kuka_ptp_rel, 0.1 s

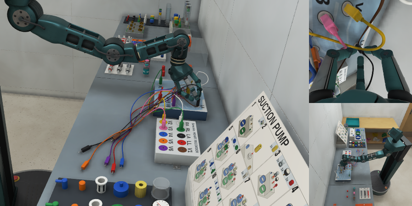R joints 10 64 48 0 -112 25, 726 -148 87, 53 -36 -77, 64 -43 64, 20, tips 0 -18 152, 16 9 153, -16 9 152. Torso joints 549. Base. Camera 242 -1289 705, 23 85 -48, 97 -22 9

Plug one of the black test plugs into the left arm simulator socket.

PTP_REL {A1 0.01, A2 -0.14, A3 0.00, A4 0.01, A5 0.14, A6 -0.01}
GRIP(21.2)
